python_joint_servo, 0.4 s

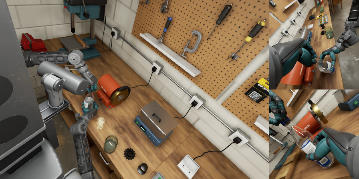R joints 12 2 -55 116 -35 -55 123, 475 152 87, 49 84 -23, 86 -50 -2, 56, tips 21 11 125, 19 83 125, 3 82 125, -12 80 122. L joints 105 58 -85 108 120 -71 -25, 469 153 234, -2 -1 -100, -24 97 0, 2, tips 12 -39 122, 21 -53 124, 6 -58 124, -10 -42 59. Torso joints 629. Base. Camera -29 -335 1002, 67 26 -70, 56 -79 24
right.servo_j([0.207, 0.040, -0.955, 2.020, -0.610, -0.966, 2.153])
right.gripper.move(0.056)
right.move_thumb(0.021, 0.011, 0.125)
right.move_index(0.019, 0.083, 0.125)
right.move_middle(0.003, 0.082, 0.125)
right.move_ring(-0.012, 0.080, 0.122)
left.servo_j([1.832, 1.015, -1.485, 1.886, 2.087, -1.232, -0.434])
left.gripper.move(0.002)
left.move_thumb(0.012, -0.039, 0.122)
left.move_index(0.021, -0.053, 0.124)
left.move_middle(0.006, -0.058, 0.124)
left.move_ring(-0.010, -0.042, 0.059)
torso.move(0.629)
base.move(0.000, 0.000, 0.000)

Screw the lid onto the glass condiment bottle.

right.servo_j([0.205, 0.043, -0.960, 2.023, -0.622, -0.956, 2.157])
right.gripper.move(0.041)
right.move_thumb(0.012, 0.049, 0.115)
right.move_index(0.021, 0.060, 0.121)
right.move_middle(0.004, 0.069, 0.122)
right.move_ring(-0.011, 0.075, 0.122)
left.servo_j([1.832, 1.013, -1.487, 1.881, 2.084, -1.231, -0.435])
left.gripper.move(0.053)
left.move_thumb(0.015, -0.014, 0.124)
left.move_index(0.024, -0.080, 0.126)
left.move_middle(0.006, -0.081, 0.125)
left.move_ring(-0.010, -0.040, 0.066)
